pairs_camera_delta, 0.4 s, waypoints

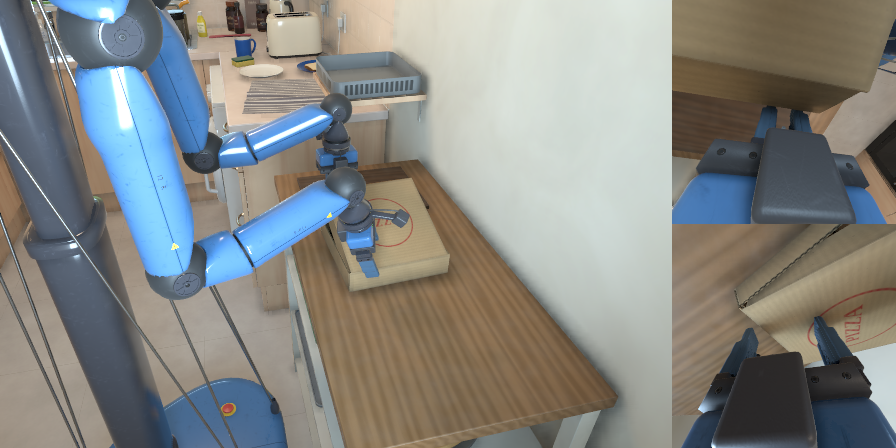R 76 65 1073, 27 59 77, 3 -80 60, 82. L 3 -77 1278, 1 85 53, -96 16 -23, 22. Base. Camera 717, -1 -84 -54

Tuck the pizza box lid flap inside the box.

R: position x=+0 y=+3 z=+4 rotation rx=-0.1 ry=+0.0 rz=+0.4 grip=-1 | L: position x=+0 y=+0 z=+1 rotation rx=+0.4 ry=-0.1 rz=+0.0 | base forward=+0 left=+0 turn_left=+0.0
